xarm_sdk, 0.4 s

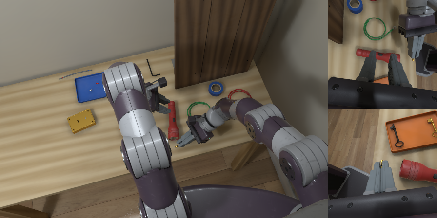R 350 168 66, -41 64 -65, 84 54 0, 4. L 450 236 168, 10 -56 -82, -98 -18 0, 28. Base. Camera -28 159 1255, 39 7 -92, 10 -99 -3
right.set_servo_cartesian([349.5, 167.6, 66.3, 179.9, -49.3, 122.5])
right.set_gripper_position(36)
left.set_servo_cartesian([450.3, 235.7, 168.2, 180.0, -34.8, -79.5])
left.set_gripper_position(251)
base.move(0.0, 0.0, 0.0)

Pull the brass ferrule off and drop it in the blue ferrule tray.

right.set_servo_cartesian([408.9, 89.2, 107.0, 180.0, -54.5, 110.1])
right.set_gripper_position(0)
left.set_servo_cartesian([452.5, 145.2, 157.1, 180.0, -34.9, -79.5])
base.move(-0.1, -0.1, 0.0)
